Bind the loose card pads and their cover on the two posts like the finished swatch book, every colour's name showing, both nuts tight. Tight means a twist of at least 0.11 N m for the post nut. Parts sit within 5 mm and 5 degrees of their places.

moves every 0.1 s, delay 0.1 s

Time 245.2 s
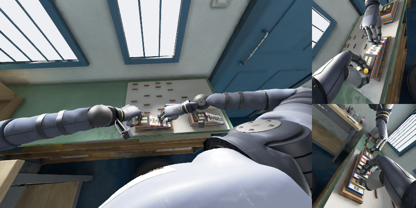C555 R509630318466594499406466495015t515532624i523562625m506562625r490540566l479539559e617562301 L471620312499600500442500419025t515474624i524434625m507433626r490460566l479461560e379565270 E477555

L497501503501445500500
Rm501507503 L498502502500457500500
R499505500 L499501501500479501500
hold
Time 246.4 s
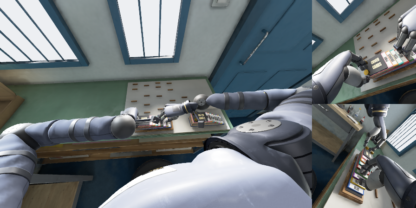C555 R509630318466594499406466496015t515532624i524562625m506562625r490540566l479539559e617562301 L471620312500600500516500401019t515471625i523437626m506437626r490460566l478461560e395578279 E477555

L500500500499502500500t500499500i500506500m500505500
R499503500 L499500500500502500500i500506500m500505500
L499501500500506500500t501494499i500503499m500502499
L499501500500515500500t501486496i499505497m500504497r500500498l501499498e487490494
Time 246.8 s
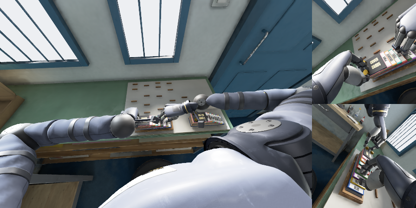C555 R509630318466594499406466496015t515532624i524562625m506562625r490540566l479539559e617562301 L472620312500600500514500401012t514470625i524443626m506442626r490460566l478461560e394578279 E477555

R499504499 L499500500500528500500t502480493i498507496m499506496r500500497
L499500500500543499500t502481493i498509496m499507496l501500497
R499503499m500507502 L499500500500550499500t501482494r500500497l501500497e467470477
L499500501500550499500m500507497r500500497
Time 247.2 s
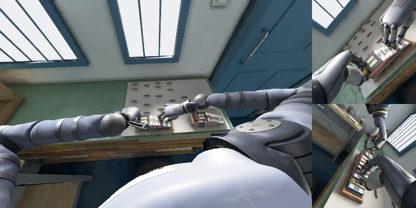C555 R509630318466594499406466496015t515532624i524562625m506562625r490540566l479539559e617561301 L472620312499600499473499404009t516467624i524443625m506443625r490460563l479460558e385571274 E477555

R499504500 L499500501500547499500t500484495r500500497l500500498e485461494
L499500501500541499500r500500497l500500498
R499504500 L499500501500537499500
Rm500507503 L499500502500535499500t499484494r500499497l500499498
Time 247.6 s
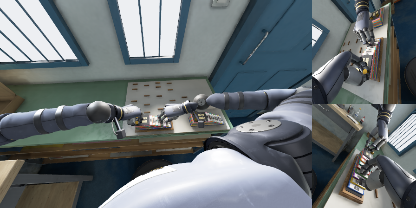C555 R509630318466594499406466496015t515532624i524562625m506562625r490540566l479539559e617562301 L472620312499600499418499443008t516466624i524444625m506442625r490460560l479461554e378556271 E477555

L499500502500535499500
L499500502500536500500e509521507
R499505500i499501500 L499500502500538499500r500499499l500499498e512531508
L499500502499544499500
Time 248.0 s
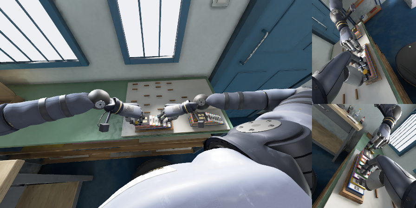C555 R509630318466594499406466495015t515532624i524562625m506562625r490540566l479539559e617562301 L472620312499600500400499492008t516467624i524444625m506443625r490459557l479460553e381556274 E477555

L499500502500552500500
R499504500m501508503 L500500501500556500500i497510497r499499499
Rm501508504 L500500501499556500500e541499532
Rt500500501 L500500501499556500500
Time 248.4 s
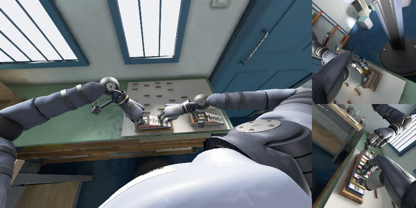C555 R509630318466594499406466495015t515532624i523562625m506562625r490540566l479539559e617562301 L472620312500600500420500560008t516466624i524443625m506442625r490458557l478459551e392563283 E477555

Ri501501501m501508504 L500500501500554501500e542488527
L500500501500536501500t498484495r500499500
Rt500499500i501501500
R499503499
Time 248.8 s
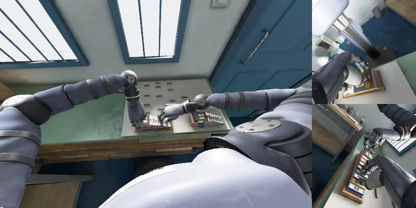C555 R509630318466594499406466496015t515532625i524562626m506562625r490540566l479539559e617562301 L471620312500600499479501598009t516466624i524443626m506442625r490458556l478459551e407559293 E477555

hold
Lt499487496i498508497m500506498
Ri500500501 Lt500495499i499503499m500503499
Rt500501500i500499500 L501500501501498501500t500501500i500499500m500499500
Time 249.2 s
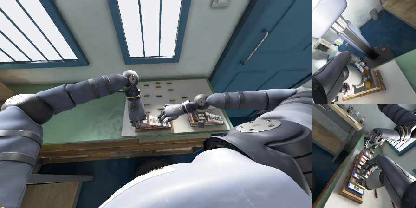C555 R509630318466594499406466496016t515531625i524562625m506562626r490540566l479539559e617561301 L472620312500600499481501598009t515466624i524443626m506442625r490457556l478459551e408559293 E477555

L501500501501485501500t500502500i500498500m500498500
L500500501501469500500t500503500i500497500m500497500e476502487
L499500500501457500500t500504500i499497500m500496500
L499500500500450500500t500505500i500492499m500494500r500500503l501502502e462501475
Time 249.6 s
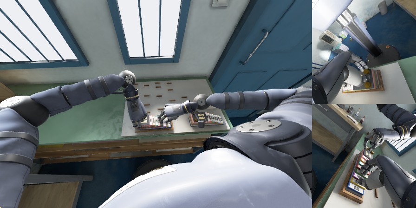C555 R509630318466594499406466496015t515532625i524561625m507562626r490540566l479539559e617561301 L472620312499600500459499591014t515469624i524439626m506440625r490457556l478459551e403560291 E477555

L499500500500447499500t500503500i499493499r500502506l501502505
R499504499 L498500500501447499500i500496499r500501504l500501504
L499500500501451499500m501499500r500503504l500501503e468490473
Rm500508502 L499500500500456499500i500501500r500502504l500500502
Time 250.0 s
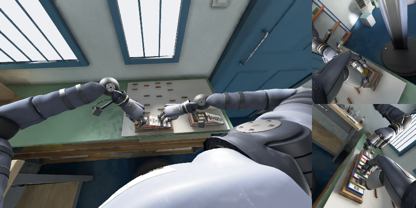C555 R509630318466594499406466496015t515532625i524561625m507562626r490540566l479539559e617561301 L472620312499600500407499537025t515473624i523432625m506434625r490458561l479461555e387560280 E477555

L499500500500460500500e483476486
L499500500500464500500l501500502
Ri500501500m500507503 L500500500501467499500r500499502e493480494
R499504500 L500501499500468499500l500500502
